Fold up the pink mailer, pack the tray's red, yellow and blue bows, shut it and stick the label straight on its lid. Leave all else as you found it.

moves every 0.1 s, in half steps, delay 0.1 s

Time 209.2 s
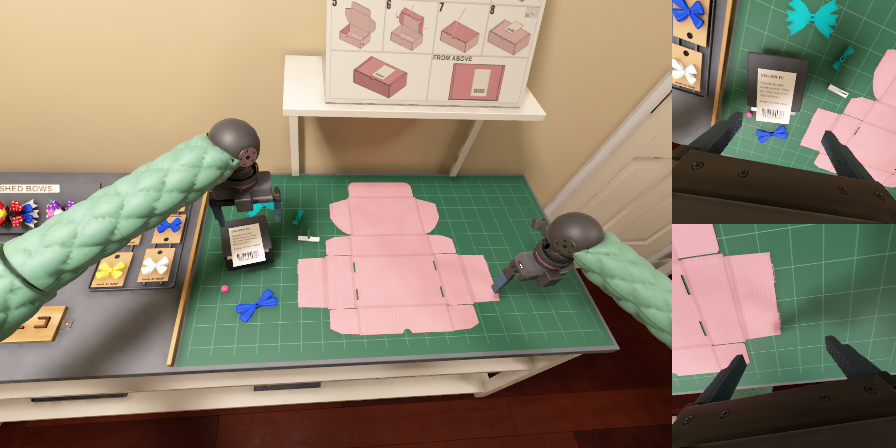C554 R623682339500600500598500517110e699642238 L463657362500600500598500517110e378619269

R499496497 L499498497
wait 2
Re496500511 Le510504508
Re496496511 Le510500508
R499498497e496492509 Le508498507
Re494492509 Le508498507
Re494490509 Le508498507
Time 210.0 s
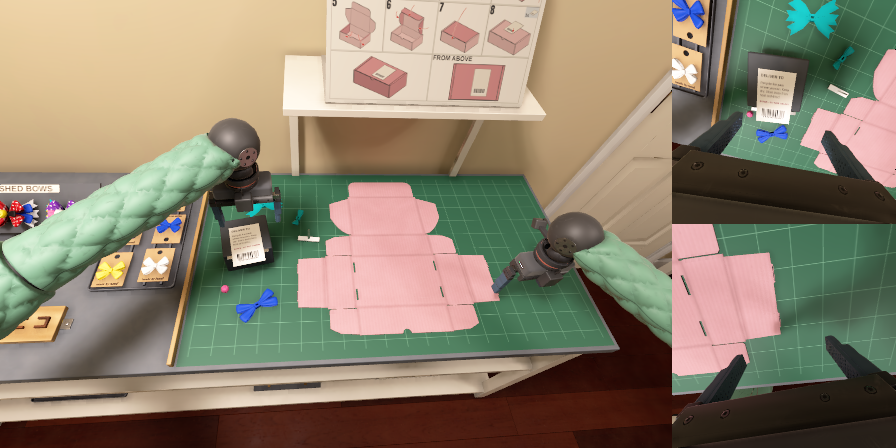C554 R623682339500600500598500517110e699640238 L463657362500600500598500517110e378617269

Re494488510 Le508496507
Re494484510 Le508494507
Re494482510 Le509494510
Re494482509 Le509496510
Re494478510 L499500497e508490507
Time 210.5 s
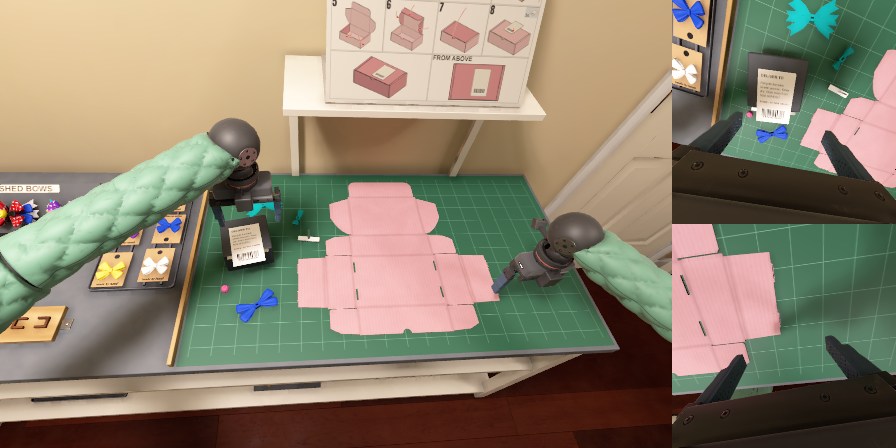C554 R623682339500600500598500517110e699635238 L463657362500600500598500517110e378614269

Re494478510 Le508488507
R498496499e494476510 Le508488507
Re494474510 Le508488507
Re494474510 Le508488507
Re494472510 Le508486507
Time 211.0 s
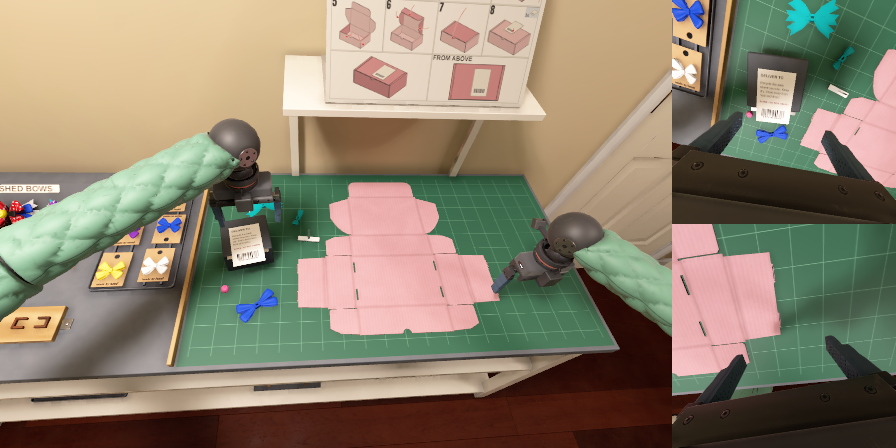C554 R623682339500600500598500517110e699627237 L463658362500600500598500517110e377609269

Re493470512 Le510482508
Re493470512 Le510484508
Re493470512 Le510486508
Re493468512 Le510482508
Re492468514 Le510482508
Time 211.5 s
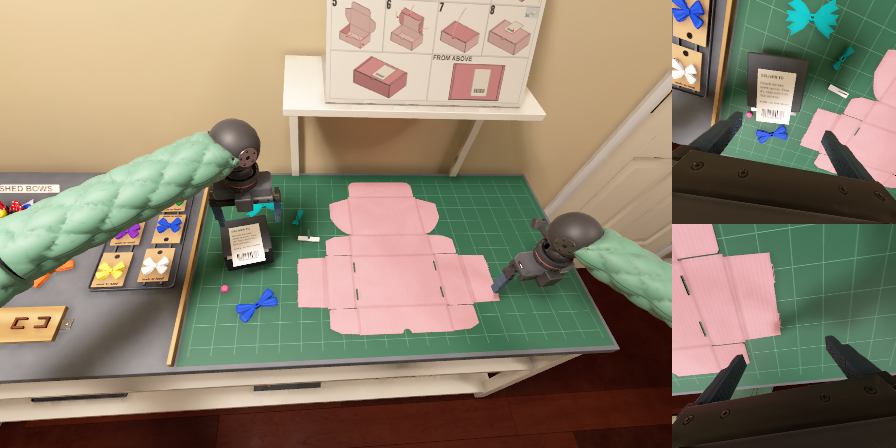C554 R623682339500600500598500517110e699617237 L463657362500600500598500517110e376603269

Re492470514 Le510484508
Re492472514 Le512484509
Re492474514 Le512484507
Re492474516 Le512486509
Re492478516 Le514490508
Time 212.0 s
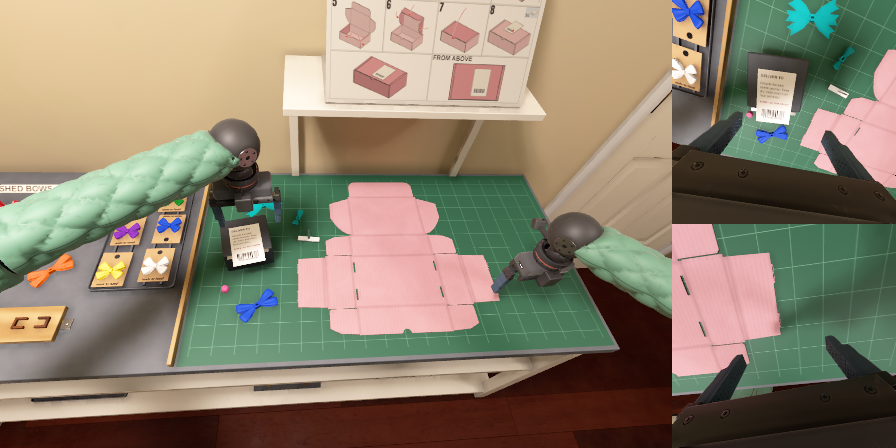C554 R623682339500600500598500517110e698608238 L463658362500600500598500517110e376597269

Re492480516 Le514490508
Re490480515 Le512488509
Re489478517 Le512484507
Re489474517 Le514482508
Re488472519 Le514482508
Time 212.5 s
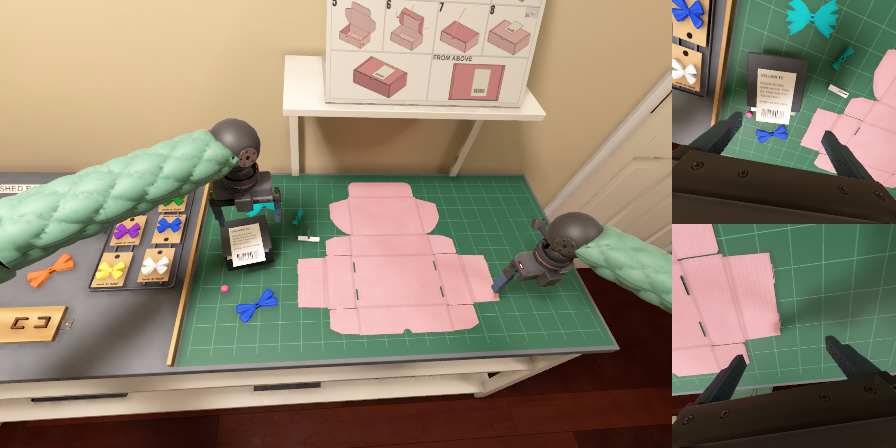C554 R623682339500600500598500517110e698601239 L463658362500600500598500517110e377592269

Re488472519 Le514482508
Re488472519 Le516482508
Re488474519 Le516484508
Re488476519 Le516484508
Re488480519 L497496497e516486508
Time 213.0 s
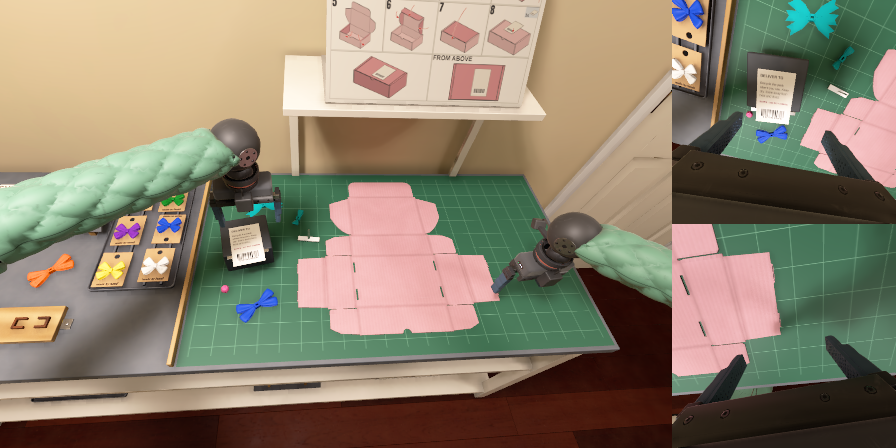C554 R623682339500600500599500517110e696592241 L463658362500600500598500517110e377585269

Re488482519 Le516488508
Re487484516 Le516488508
Re486482518 Le518486509
Re486482518 Le518486509
R499494497e489486517 Le518492509
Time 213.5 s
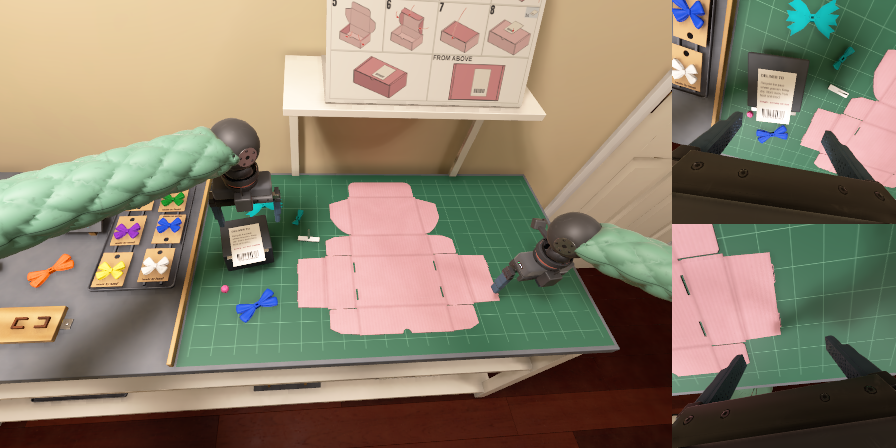C554 R623682339500600500598500517110e695585242 L463657362500600500598500517110e378580269

Re489492517 Le516496508
Re489494517 L499494497e516496508
Re488494515 Le516496508
hold
Re490498515 Le516498508
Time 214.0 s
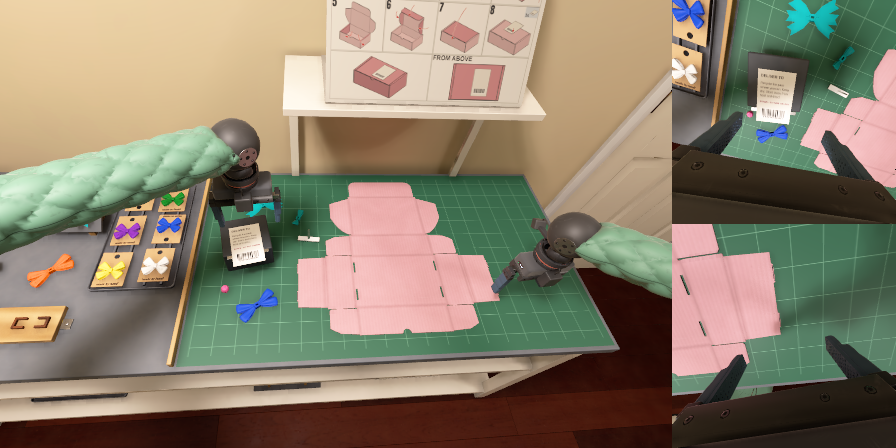C554 R623682339500600500598500517110e694581243 L463657362500600500598500517110e379577269

Re490500515 Le516500508
hold
hold
hold
hold
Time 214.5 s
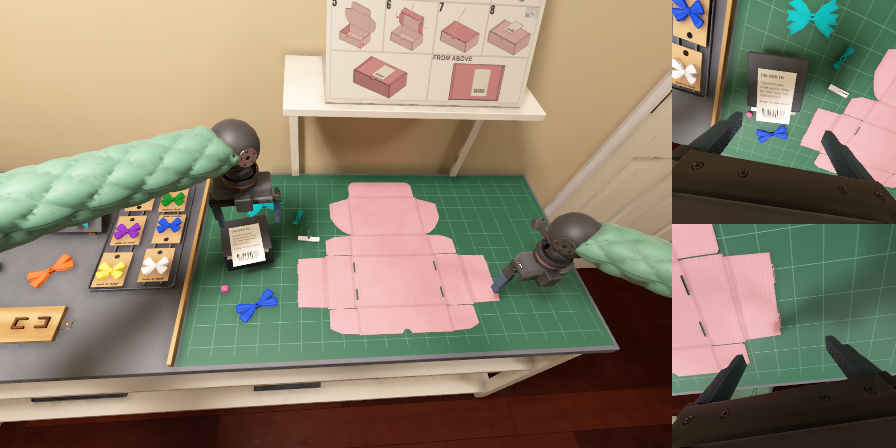C554 R623682339500600500598500517110e694580244 L463657362500600500598500517110e379576269

R479490494500500500481 L491498475500500500471
R454484491500500500461 L480502447500500500460
R419476488 L463508413500500500460e448506458
R394470485501500498461 L452512387501500498460e434506444
R378466482 L448514370501500498460e423506429
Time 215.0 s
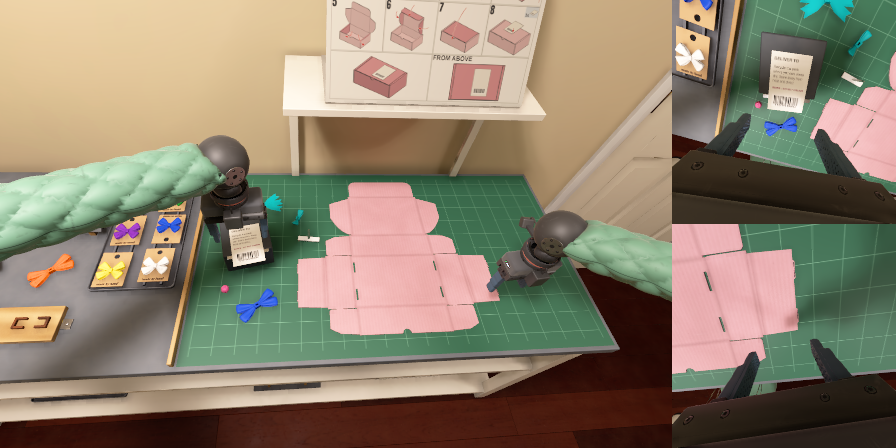C554 R605677336500600500598500517052e690582249 L456660342500600500598500517070e367576259

R376466482500500500481 L447514367500498500460e426506426
R378468482 L450514369500498500460e432504426
R376470482500498500480 L453514374498500499460
R374468481 L462510399498500499466
R374466481500500500486e433524573 L473506427
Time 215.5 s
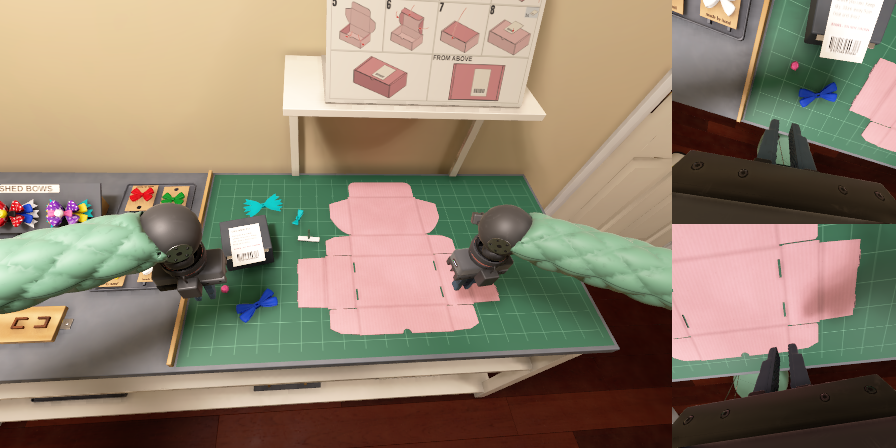C554 R576670332501600500598499518014e679588263 L445663314500600501598499518000e348577238

R380468483e431520572 L487502463
R386470483e428522569 L494500487
R409476486e440520554
R439482491
R471490493
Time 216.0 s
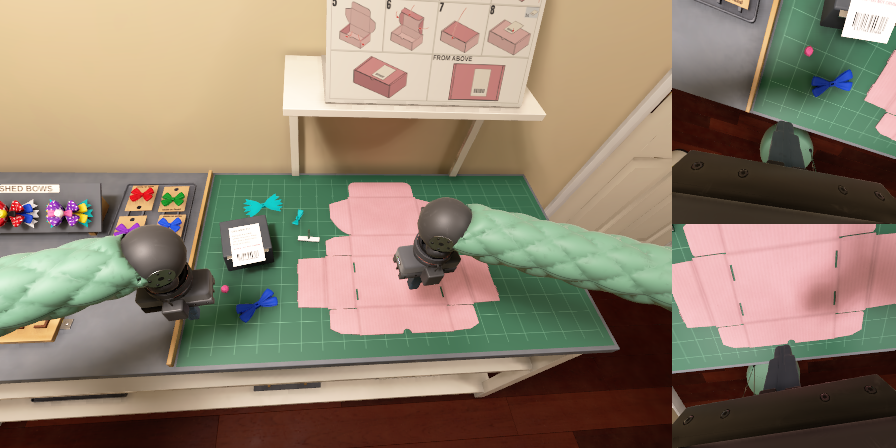C554 R549664329501600500598499518000e664592277 L443664309500600500598500518000e346577235

hold
hold
hold
hold
hold
R499496497 L499496497
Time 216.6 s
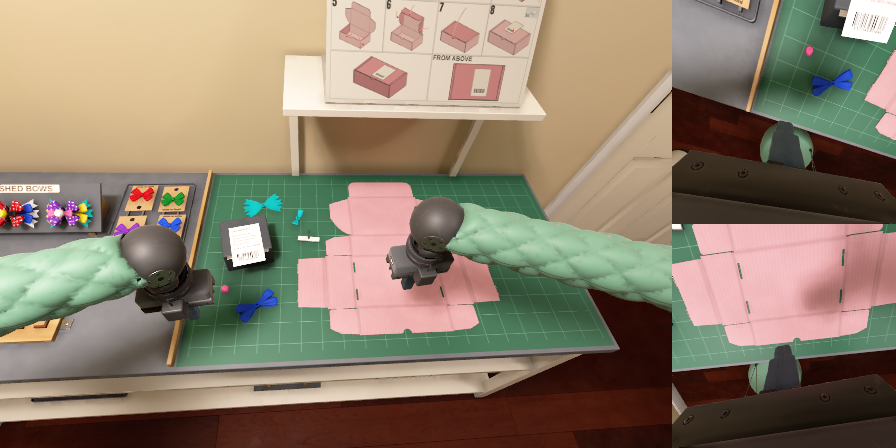C554 R549664328501600500598499518000e664592278 L443664309500600500598500518000e346577235

hold
hold
hold
hold
B503496498
B508488495
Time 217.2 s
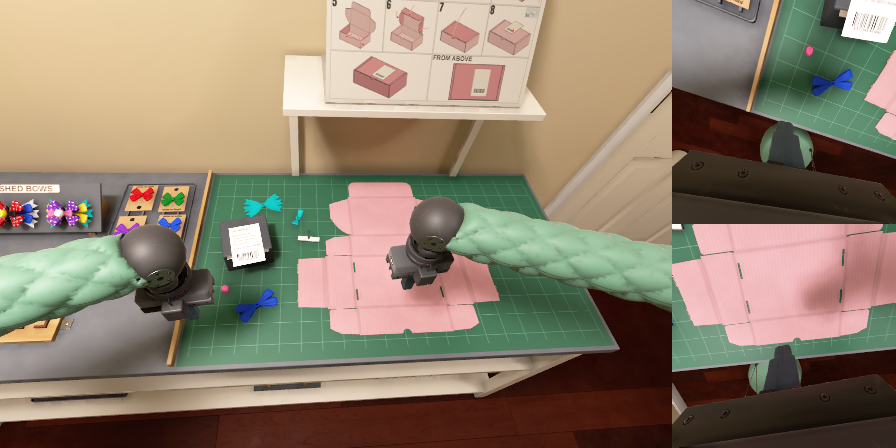C554 R550664328501600500598499517000e664592278 L444664310501600500598499518000e346577236

B514480492
B519473490
B523466487
B526461485
B528458483
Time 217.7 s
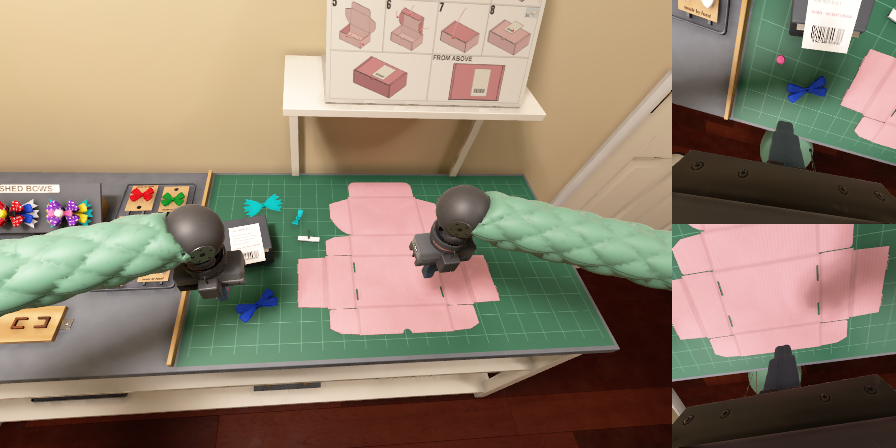C554 R567664339501600500599499514000e682592284 L461664323500600500599500514000e363577256

B530456482
B529458483
B527460484
B524464485
B520470488
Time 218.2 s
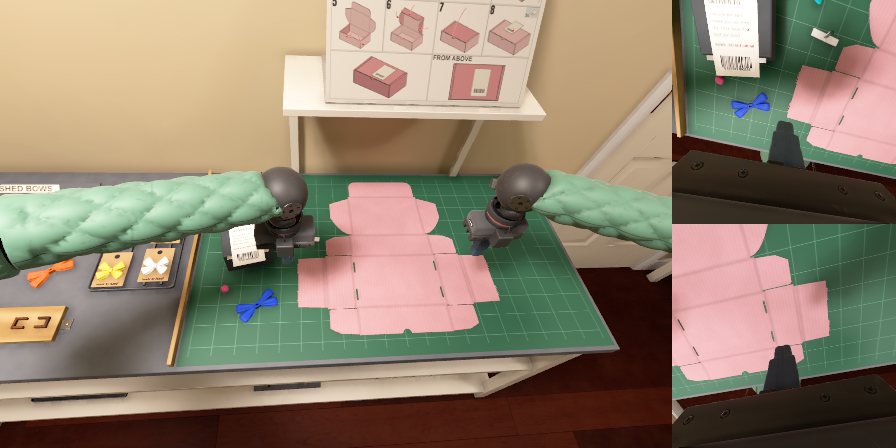C554 R601664355500600500600500508000e709592292 L494664346500600500600500508000e388577282

B516477490
B511485494
B505494497
hold
hold
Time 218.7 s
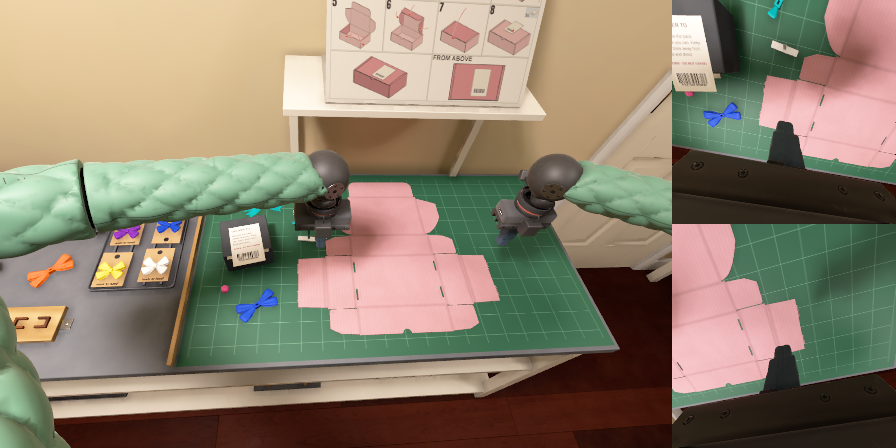C554 R610664359500600500600500505000e718592294 L503664353500600500600500506000e396577290

hold
hold
hold
hold
hold
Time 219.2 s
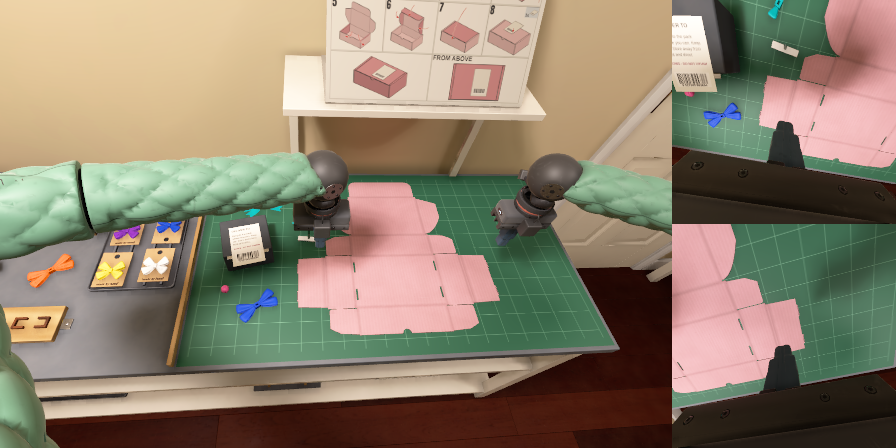C554 R610664359500600500600500505000e718592294 L503664353500600500600500506000e397577291

hold
R497504503 L516512508
R496516511 L537530521
R494536521 L565554538
R492552531 L585572552e593548575
